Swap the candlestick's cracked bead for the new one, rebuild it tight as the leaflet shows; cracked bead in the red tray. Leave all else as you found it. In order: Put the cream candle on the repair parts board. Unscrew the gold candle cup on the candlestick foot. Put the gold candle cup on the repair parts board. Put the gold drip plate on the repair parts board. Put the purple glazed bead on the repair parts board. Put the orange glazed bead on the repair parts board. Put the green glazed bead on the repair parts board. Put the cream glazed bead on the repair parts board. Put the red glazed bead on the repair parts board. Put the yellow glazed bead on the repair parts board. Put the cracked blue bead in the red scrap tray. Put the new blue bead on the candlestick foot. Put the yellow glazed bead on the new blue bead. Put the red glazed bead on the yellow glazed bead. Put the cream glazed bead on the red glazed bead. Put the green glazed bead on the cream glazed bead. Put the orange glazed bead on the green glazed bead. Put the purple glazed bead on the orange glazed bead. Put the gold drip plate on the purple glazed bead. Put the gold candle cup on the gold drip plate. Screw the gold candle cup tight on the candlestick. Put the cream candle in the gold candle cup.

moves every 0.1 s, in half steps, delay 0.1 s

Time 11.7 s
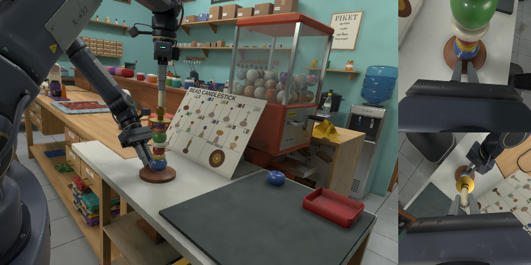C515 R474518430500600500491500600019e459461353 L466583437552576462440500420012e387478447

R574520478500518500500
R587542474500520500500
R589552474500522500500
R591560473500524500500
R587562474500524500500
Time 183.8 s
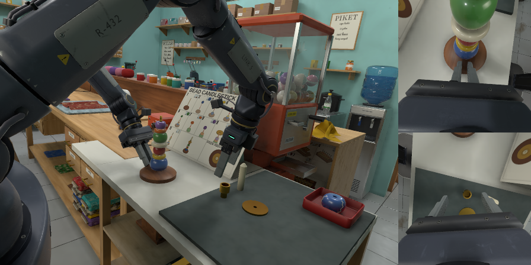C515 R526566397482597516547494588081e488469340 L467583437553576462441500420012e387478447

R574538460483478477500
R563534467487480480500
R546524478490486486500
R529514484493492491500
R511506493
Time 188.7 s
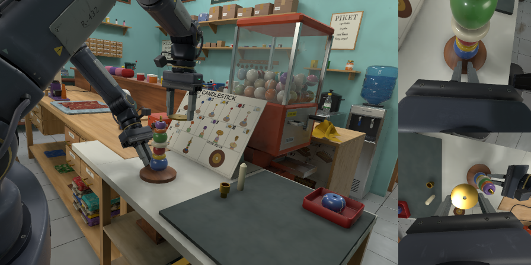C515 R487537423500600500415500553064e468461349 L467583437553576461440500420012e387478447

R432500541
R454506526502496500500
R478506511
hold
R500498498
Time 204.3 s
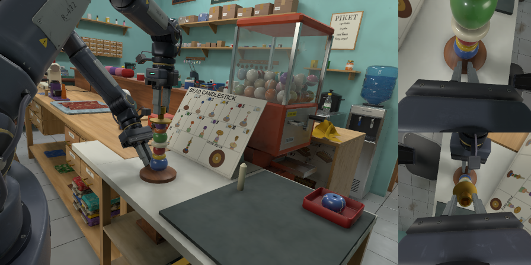C515 R474537431500600500531501595037e452462357 L467583437553576461440500420012e387478447

R500498498500392500500
R500500498500390500500
R500500498500388500500
R500500498500390500500
R498498498500392500500
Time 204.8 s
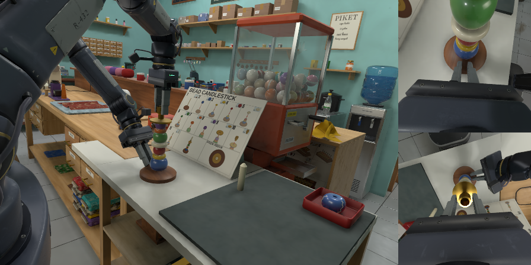C515 R474537431500600500436500577037e459463355 L467583437553576461440500420012e387478447

R501498496500390500500
R500498498500390502500
R498500498500392502500
R500500498500390500500
R500498498502390500500
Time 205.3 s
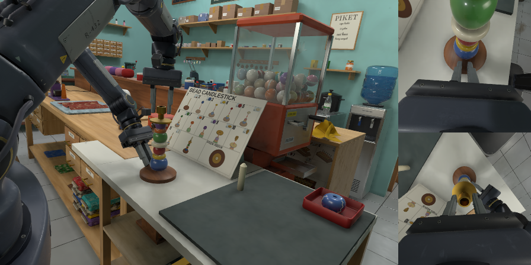C515 R474537431500600500401500487037e465464354 L467583437553576461440500420012e387478447

R498498498500392500500
R500500498500390500500
R500500498500392500500
R500500498500390500500
R498498498500390500500
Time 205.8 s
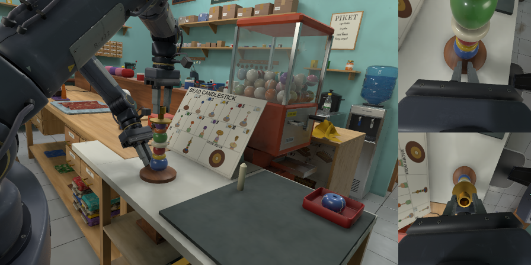C515 R474537431500600500457500410037e471467353 L467583437553576461440500420012e387478447

R500498498500390500500
R500500498502390500500
R500500498502392500500
R500498498500390500500
R498498498500396500500
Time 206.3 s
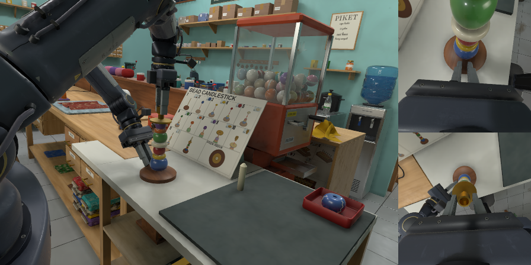C515 R474537431500600500554500416037e476469353 L467583437553576461440500420012e387478447

R498500498500436500500
hold
hold
R500498498500500500479
hold
hold
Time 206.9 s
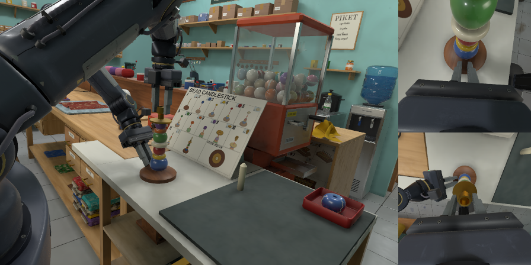C515 R474537431500600500582500443037e478471353 L467583437553576461440500420012e387478447

hold
R500500498500508500500
R500500498500546500500
R500500498500586500500
R500500498500606500500
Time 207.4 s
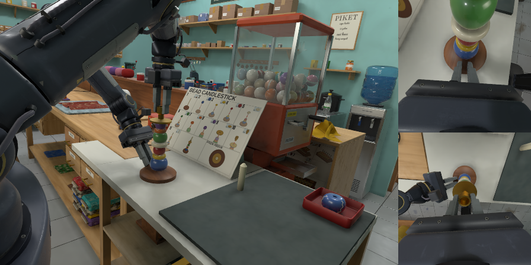C515 R474537431500600500574500432028e478471353 L467583437553576461440500420012e387478447

R500500498500608500500
R500500498500612500500
R501500496500610500500
R501500496500610500500
R501500496500610500500
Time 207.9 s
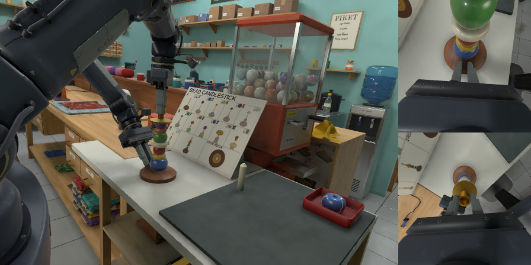C515 R474537431500600500484500401028e473467353 L467583437553576461440500420012e387478447

R501500496500612500500
R501500496500610500500
R501500494500608500500
R501500494500612500500
R499500494498608500500
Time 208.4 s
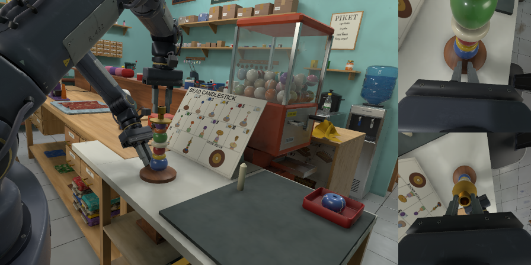C515 R474537431500600500408500461028e467465354 L467583437553576461440500420012e387478447

R499500494498610500500
R499500494500608500500
R499500494500610500500
R499502494498608500500
R499502494500610502500
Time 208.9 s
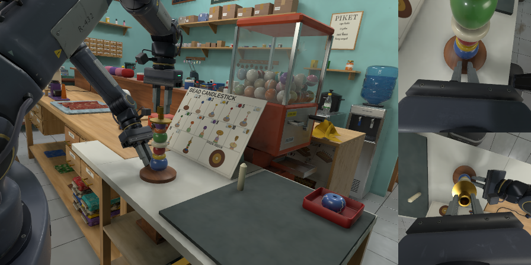C515 R475537431500600501417500556028e461463355 L467583437553576461440500420012e387478447

R497502493500608502500
R497502495498612500500
R497502495500612502500
R497502495500608502500
R497502495500608500500
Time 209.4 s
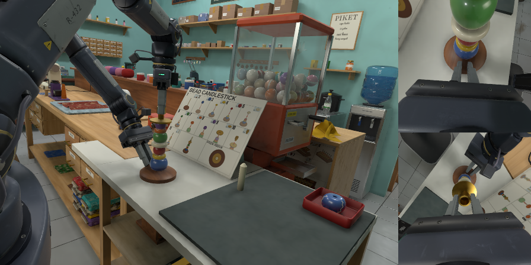C515 R475537431500600500504500600028e454462356 L467583437553576461440500420012e387478447

R497502495500608500500
R496502497500612500500
R498502498500604500500
R498502498500566500500
R498502498500526500500
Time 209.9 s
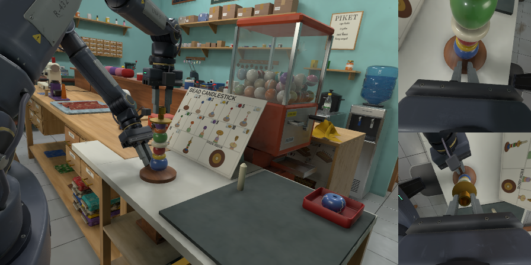C515 R475537431500600500585500552028e447462359 L467583437553576461440500420012e387478447

hold
hold
R498502498500498500510
R498502498500498500509
hold
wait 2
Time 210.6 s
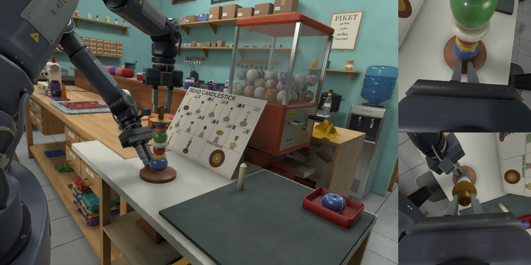C515 R474537431500600500591500542033e446462359 L467583437553576461440500420012e387478447

hold
R500498498500492500500
R500498498500456500500
R500498498500414500500
R500498498500392500500
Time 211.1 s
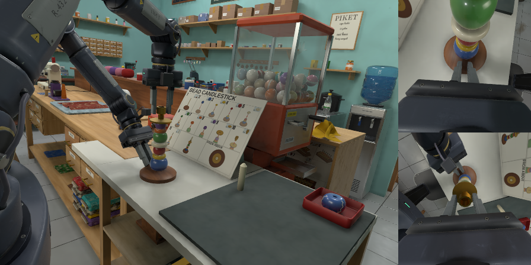C515 R474537431500600500585500553037e447462359 L467583437553576461440500420012e387478447

R501500496500390500500
R498498498500392502500
R500498498500390502500
R500498498500388500500
R500500498500388500500
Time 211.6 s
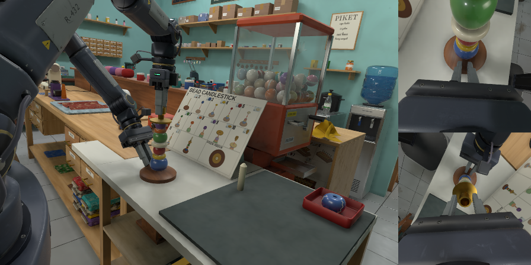C515 R474537431500600500502500600037e454462357 L467583437553576461440500420012e387478447

R500500498500388500500
R500500498500390500500
R499498496500390500500
R501498496500390500500
R500498498500390500500
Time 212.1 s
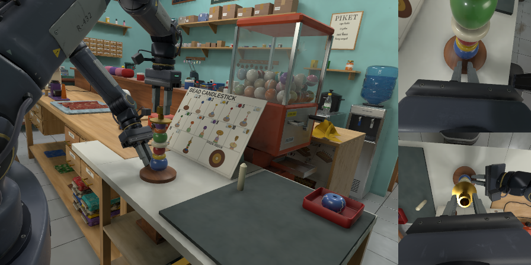C515 R474537431500600500417500555037e461463355 L467583437553576461440500420012e387478447

R500498498500390500500
R500500498500388500500
R498500498500392500500
R498500498500390500500
R500498498500390500500
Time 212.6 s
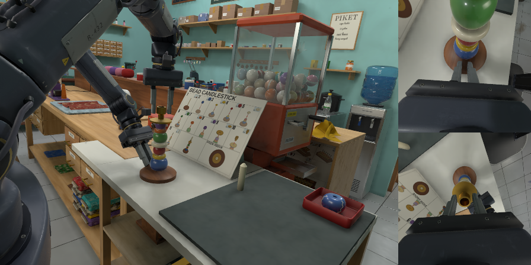C515 R474537431500600500409500459037e467465354 L467583437553576461440500420012e387478447

R500498498500390500500
R500500498500390500500
R498500498500390500500
R500500498500388500500
R500498498500388500500
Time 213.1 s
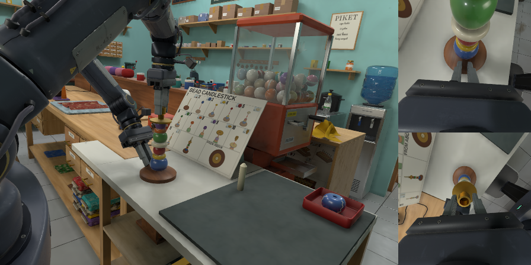C515 R474537431500600500486500401037e473468353 L467583437553576461440500420012e387478447

R500498498500392500500
R500498498500390500500
R500500498500396500500
R500500498500432500500
R498500498
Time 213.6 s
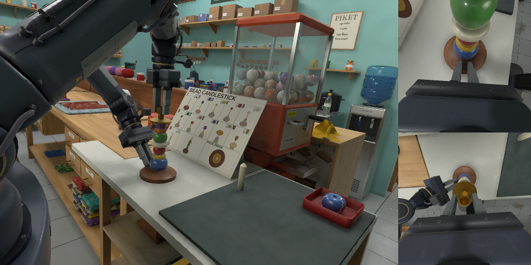C515 R474537431500600500575500434037e478471353 L467583437553576461440500420012e387478447

hold
R500498498500500500480
R500498498
hold
hold
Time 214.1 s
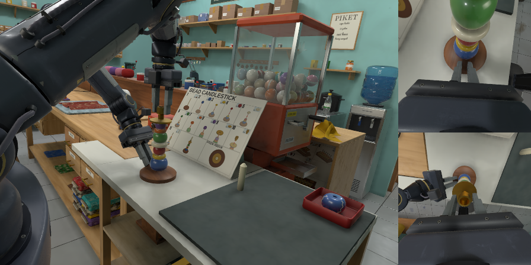C515 R474537431500600500582499443031e478471353 L467583437553576461440500420012e387478447

hold
hold
R500500498500508500500
R500500498500546500500
R500500498500586500500
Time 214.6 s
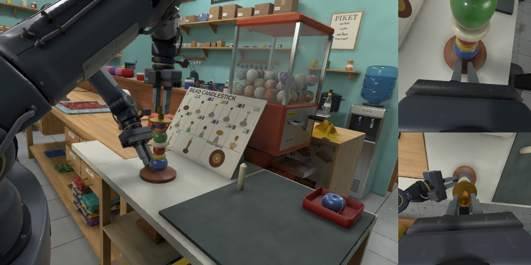C515 R474537431500600500579500438028e478471353 L467583437553576461440500420012e387478447

R500500498500606500500
R500500498500610500500
R500500498500610500500
R501500496500612500500
R501500496500610500500
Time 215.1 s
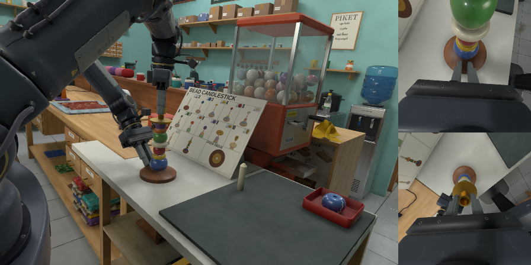C515 R474537431500600500494500400028e474468353 L467583437553576461440500420012e387478447

R501500496500608500500
R501500496500610500500
R501500496500610500500
R501500496500612500500
R501500496500610500500
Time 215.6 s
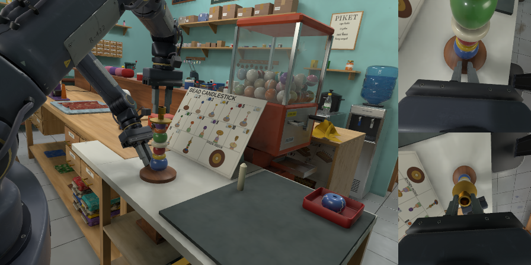C515 R474537431500600500412500452028e468465354 L467583437553576461440500420012e387478447

R499500496500608500500
R499502496498610500500
R499502496498612500500
R499502496500610500500
R499502496500608500500
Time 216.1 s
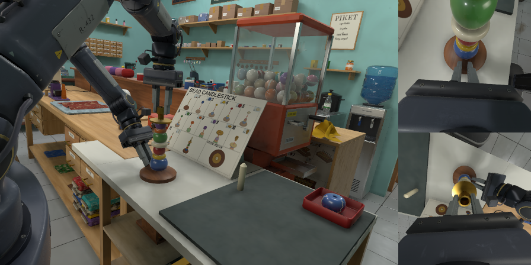C515 R475537431500600500413500549028e462463355 L467583437553576461440500420012e387478447

R499502496500608500500
R499502496500612500500
R499502496500610500500
R499502496500610500500
R499502496500610500500
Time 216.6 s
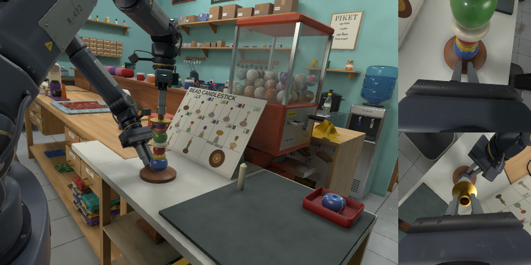C515 R475537431500600500494500600028e455462356 L467583437553576461440500420012e387478447

R499502496500610500500
R499502496500610502500
R498502498500608500500
R498502498500602500500
R498502498500566500500
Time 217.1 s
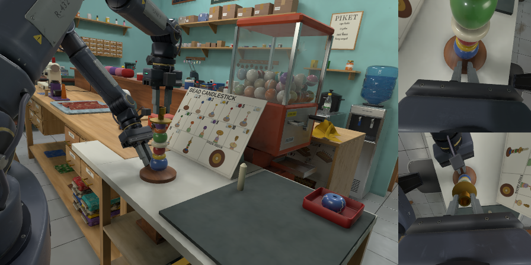C515 R475537431500600500581500559028e448462358 L467583437553576461440500420012e387478447

hold
hold
hold
R500498498500500500500
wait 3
R500498498500500500510
R500498498500500500509
hold
hold
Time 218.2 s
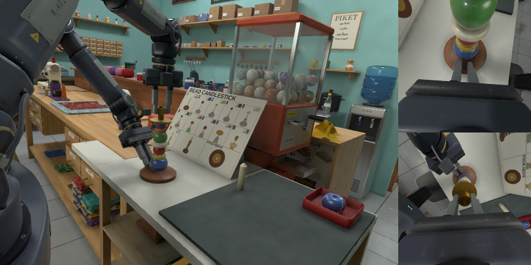C515 R474537431500600500591500541028e446463359 L467583437553576461440500420012e387478447

hold
hold
R498500498500482500500
R498502498500440500500
R501502496500406500500
